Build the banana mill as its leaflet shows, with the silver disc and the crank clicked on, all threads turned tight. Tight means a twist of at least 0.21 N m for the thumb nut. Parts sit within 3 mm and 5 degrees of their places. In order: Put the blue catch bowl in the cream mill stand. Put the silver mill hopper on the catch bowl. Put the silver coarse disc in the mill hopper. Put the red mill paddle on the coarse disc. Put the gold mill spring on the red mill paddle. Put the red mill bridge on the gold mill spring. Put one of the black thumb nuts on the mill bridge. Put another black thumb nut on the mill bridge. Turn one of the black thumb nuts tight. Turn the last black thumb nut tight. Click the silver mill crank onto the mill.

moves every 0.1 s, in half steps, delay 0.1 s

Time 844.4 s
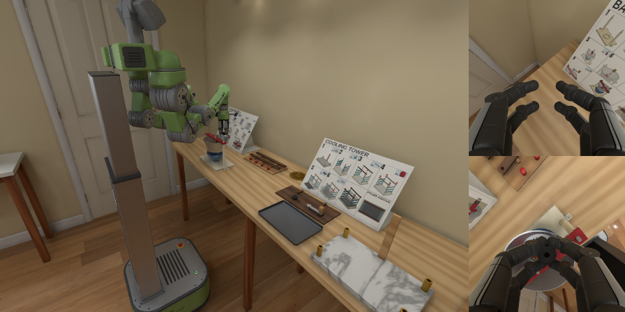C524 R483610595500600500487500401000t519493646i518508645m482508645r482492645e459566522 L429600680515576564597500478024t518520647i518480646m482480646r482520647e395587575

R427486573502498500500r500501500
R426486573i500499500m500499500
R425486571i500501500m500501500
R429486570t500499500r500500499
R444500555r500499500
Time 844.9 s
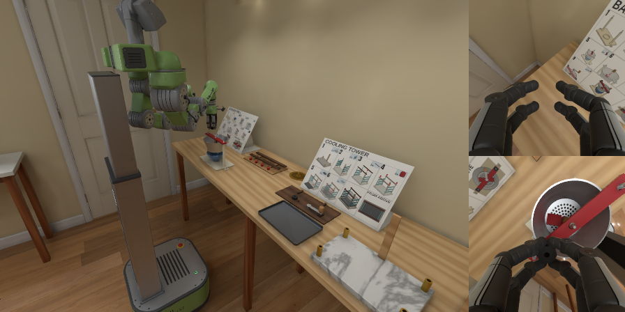C524 R462607615500600499488499401000t519493646i518508645m482509645r482492646e451558538 L429600680515576564597500478024t518520647i518480646m482480646r482520647e395587575

R467522529
R488532511t499501499i500498499m500498499r500503499
R498524500t499504499i500494498m500495499r500506498
R501510496t499505498i500493497m500494498r500507497
Ri500493497m500493497r500508497
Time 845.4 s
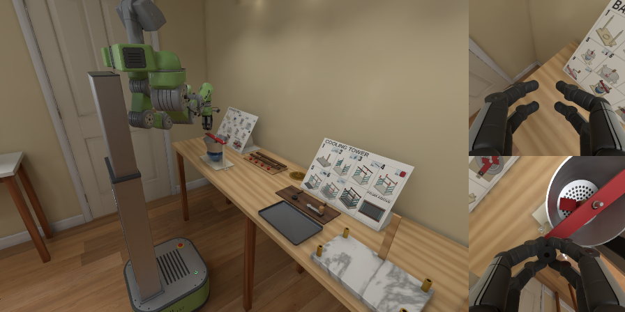C524 R456612622500600500488500401000t519493645i518508645m482509645r482493645e447556545 L429599680515576564597500478024t518520647i518480646m482480646r482520647e395587575

Ri500494498m500495498r500506498
R499500496t500502499i500496499m500497499r500504498
hold
Ri500497499m500498500r500503499
Rt499501500i500498500r500502500
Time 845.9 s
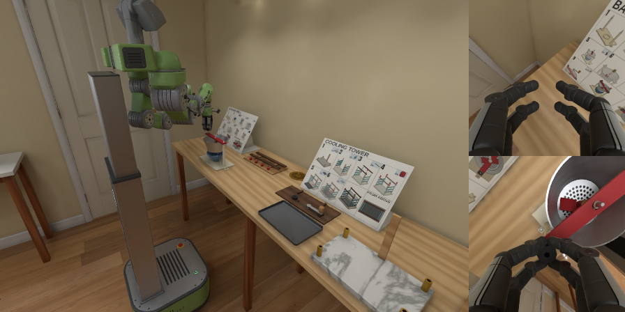C524 R456612622500600500488500401000t519493645i518508645m482508645r482493645e447556545 L429600680515576564597500478024t518520647i518480646m482480646r482520647e395587575

R503498493m500499500
Ri500499500r500501500
R501498494t499500500i500500499m500501500
Rt500499500m500500501r500500499
Ri500500499
